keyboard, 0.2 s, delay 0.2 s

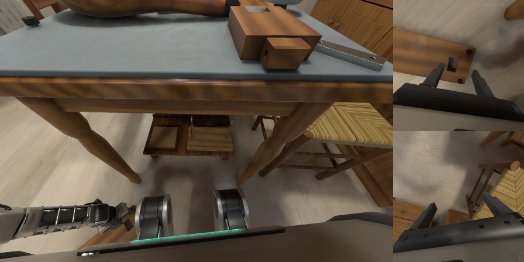R 567 252 107, 0 100 0, -50 0 87, 109. L -351 766 54, -2 100 3, 75 0 66, 66. Base. Head -5 53. Camera 880, 0 80 60, 100 0 0

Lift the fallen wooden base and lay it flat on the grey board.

L> d8 f13
